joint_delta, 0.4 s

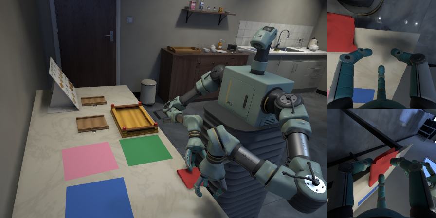R joints 36 30 -79 134 39 -68 47, 331 72 13, 31 73 -61, 24 56 80, 46, tips 0 -31 146, 27 16 147, -27 16 147. L joints 62 51 -64 124 123 -128 57, 400 244 70, 0 0 -100, -56 83 0, 50, tips 0 33 147, 28 -17 147, -28 -16 147. Torso joints 339. Base. Camera 867 716 693, -42 -80 -43, -90 42 9

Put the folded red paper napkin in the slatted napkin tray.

R499489500499499489506485t500508500i494497500m508495500 L500500500500500500500501t500500500i500500500m500500500 B500500500
